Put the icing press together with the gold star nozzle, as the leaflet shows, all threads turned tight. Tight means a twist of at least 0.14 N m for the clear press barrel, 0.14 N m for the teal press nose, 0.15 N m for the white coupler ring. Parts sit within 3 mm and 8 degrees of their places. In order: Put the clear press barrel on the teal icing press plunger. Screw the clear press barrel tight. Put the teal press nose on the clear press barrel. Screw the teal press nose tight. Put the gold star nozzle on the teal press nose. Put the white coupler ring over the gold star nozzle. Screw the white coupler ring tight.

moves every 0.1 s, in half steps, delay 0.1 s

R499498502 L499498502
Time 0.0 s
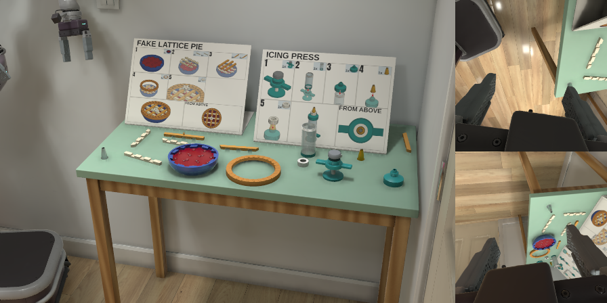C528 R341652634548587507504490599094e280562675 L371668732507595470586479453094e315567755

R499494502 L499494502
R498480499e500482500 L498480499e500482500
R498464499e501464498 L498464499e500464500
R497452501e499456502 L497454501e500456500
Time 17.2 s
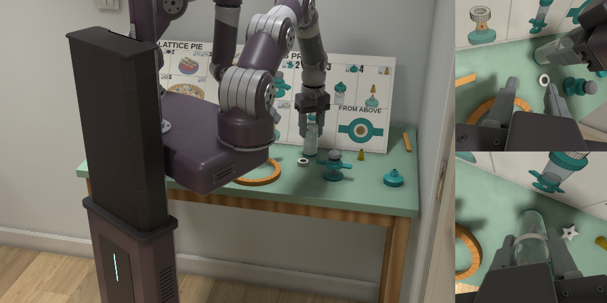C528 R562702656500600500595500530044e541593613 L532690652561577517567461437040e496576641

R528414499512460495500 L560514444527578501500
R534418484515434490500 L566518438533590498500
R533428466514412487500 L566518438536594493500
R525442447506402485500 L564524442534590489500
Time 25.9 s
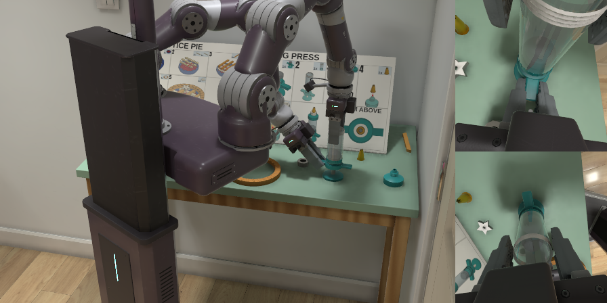C528 R575689623501600500473500404054e549575593 L566714625562574475462500407017e514603635

R498498499501392503500
R496498498500394500500
R496498498500394500500
R497498501500394500500
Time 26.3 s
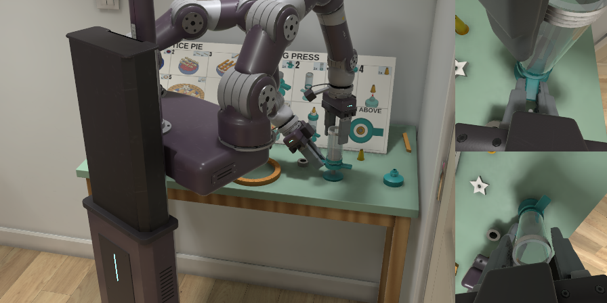C528 R576689623500600500543500410054e549575593 L566714625562574475462500407017e514603635

R498500499502394501500
R498500499502392501500
R498498499500392500500
R497498501500394500500
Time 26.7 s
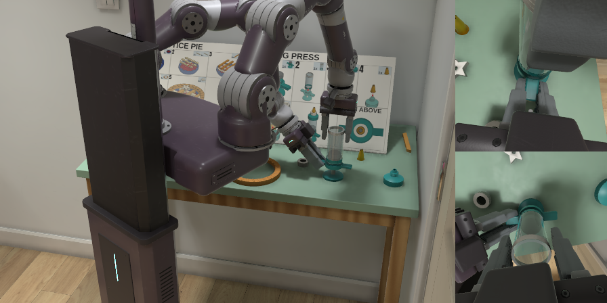C528 R575690623500600500595500469054e549575593 L566714625562574475462500407017e514603635

R497498501500394500500
R498498499500394500500
R498498499502392501500
R498498499502396501500
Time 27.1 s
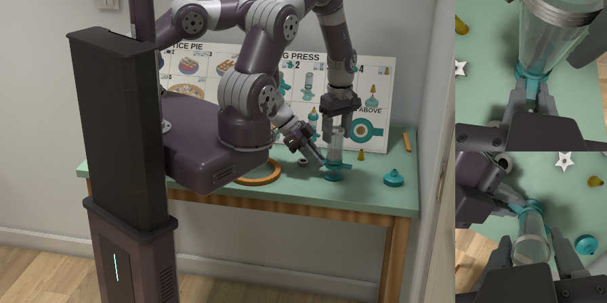C528 R575689623500600500582500557054e549576593 L566714625562574475462500407017e514603635

R498498499500406500500
R496498498500420500488
R496498498500454500500
R497498501501484498500
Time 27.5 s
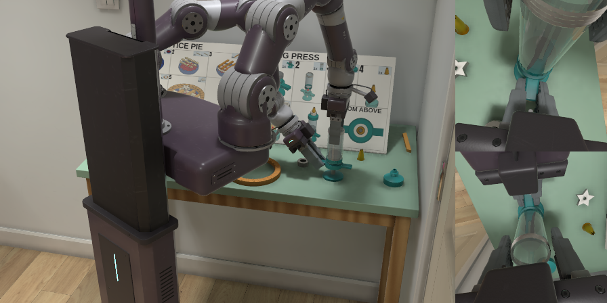C528 R575689623500600500530500595054e549576593 L566714625562574475462500407017e514603635

Re510496508
R500498500500506500500
R500498500500536500500
R498498499500568500500
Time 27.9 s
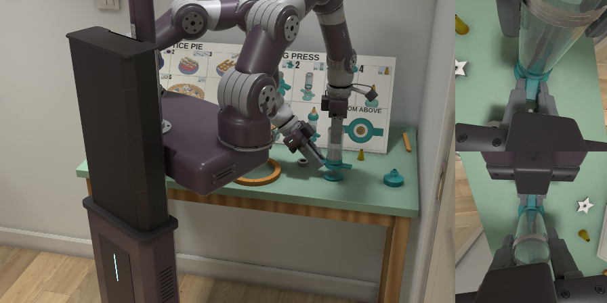C528 R575689623500600500517500599044e549575593 L566714625562574475462500407017e514603635

R498498499501590498500
R497498501501602498500
R497498501498606499500
R497498501498606499500
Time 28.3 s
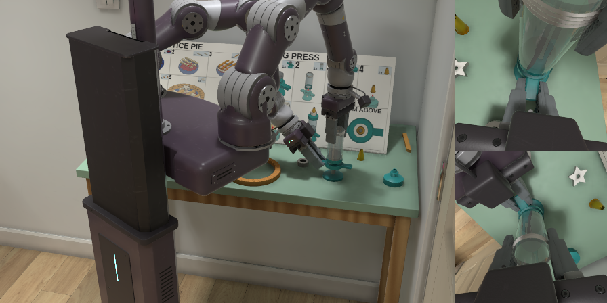C528 R575690623500600500566500575044e549575593 L566714625562574475462500407017e514603635

R498498499500606500500
R498498499500608500500
R498498499498608499500
R497498501498606499500
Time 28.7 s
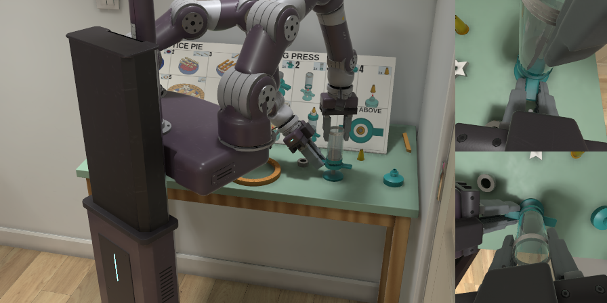C528 R575690623500600500600500493044e549575593 L566714625562574475462500407017e514603635

R497498501500606500500
R498498499500606500500
R500498500498608499500
R498498499498608499500
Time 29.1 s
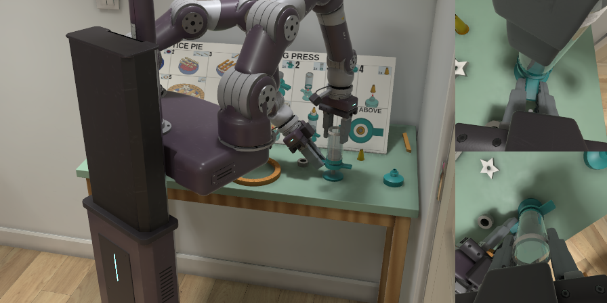C528 R575690623500600500564500423044e549575593 L566714625562574475462500407017e514603635

R497498501500606500500
R498498499500606500500
R498498499498608499500
R498498499498608499500
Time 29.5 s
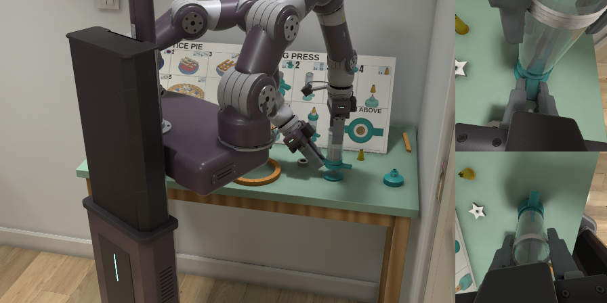C528 R575690623500600500487500401044e549575593 L566714625562574475462500407017e514603635

R498498499498606499500
R498500499498606499500
R498500499498606499500
R498498499498606499500
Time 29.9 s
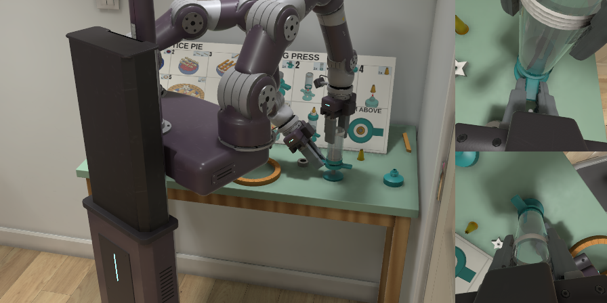C528 R575690623500600500425500434044e549576593 L566714625562574474462500407017e514603635

R497498501498596499500
R497498501500580500510
R498498499500546500500
R498500499500516500500
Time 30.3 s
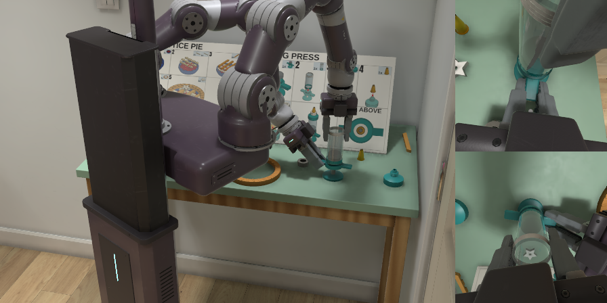C528 R575690623500600500401500510055e549576593 L566714625562574475462500407017e514603635

hold
R496498498500494500500
R496496498500464500500
R498498499500432500500
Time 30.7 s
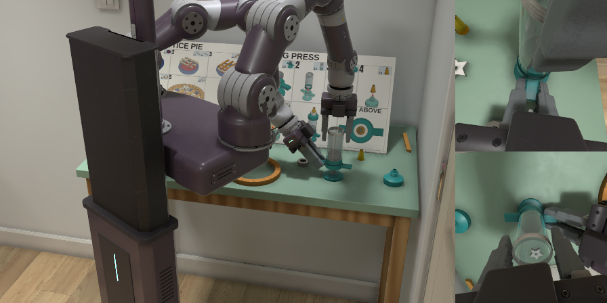C528 R576690623500600500401500517054e549576593 L566714625562574475462500407017e514603635

R497498501500410500500
R497498501500398500500
R498498499502394501500
R498498499502394501500
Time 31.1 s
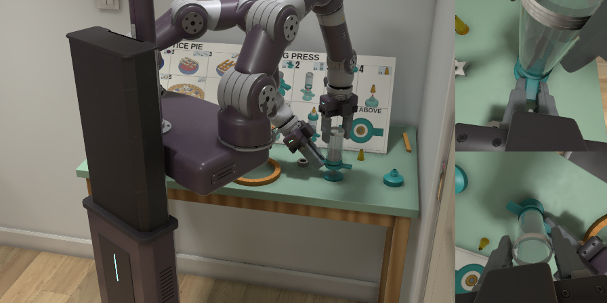C528 R575690623500600500407500463054e549576593 L566714625562574475462500407017e514603635

R498498499502394501500
R498498499500392500500
R498498499500392500500
R497500501500394500500
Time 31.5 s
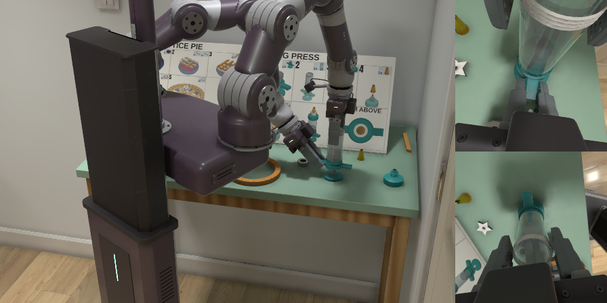C528 R576690623500600500473500404054e549576593 L566714625562574475462500407017e514603635

R498500499500394500500
R496498498501394503500
R496498498501394503500
R498498499500394500500
